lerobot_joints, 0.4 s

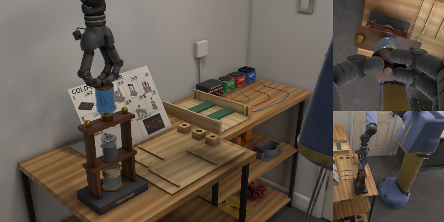R joints 116 -8 -113 81 -68 29 -98, 736 270 1171, 0 -1 -100, 13 -99 1, 10, tips 0 -18 158, 15 11 159, -15 17 160. Torso joints 808. Camera -163 981 1560, 62 -68 -39, -75 -66 -2
{"j1.pos": 116.3, "j2.pos": -8.5, "j3.pos": -112.9, "j4.pos": 81.0, "j5.pos": -68.2, "j6.pos": 29.5, "j7.pos": -97.7, "grip.pos": 6, "thumb_x.pos": 0.0, "thumb_y.pos": -17.9, "thumb_z.pos": 157.8, "index_x.pos": 15.2, "index_y.pos": 11.4, "index_z.pos": 158.9, "middle_x.pos": -15.2, "middle_y.pos": 17.4, "middle_z.pos": 159.7, "t1.pos": 808.0}

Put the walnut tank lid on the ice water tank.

{"j1.pos": 117.0, "j2.pos": -8.2, "j3.pos": -112.4, "j4.pos": 81.3, "j5.pos": -68.5, "j6.pos": 29.8, "j7.pos": -97.7, "grip.pos": 39, "thumb_x.pos": 0.0, "thumb_y.pos": -45.5, "thumb_z.pos": 159.2, "index_x.pos": 15.2, "index_y.pos": 33.7, "index_z.pos": 160.2, "middle_x.pos": -15.2, "middle_y.pos": 41.7, "middle_z.pos": 160.4, "t1.pos": 808.0}
